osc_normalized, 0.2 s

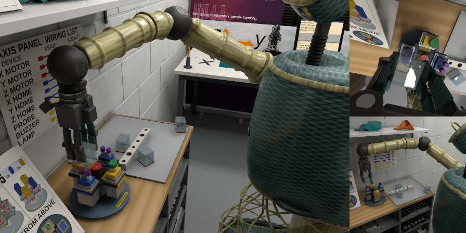R 645 388 226, -1 -1 -100, -6 -100 1, 42. Camera 276 907 653, 20 -86 -48, -97 -24 3

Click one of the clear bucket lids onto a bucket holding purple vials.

[0.005, 0.021, -0.068, -0.002, 0.002, 0.010, 0.39]
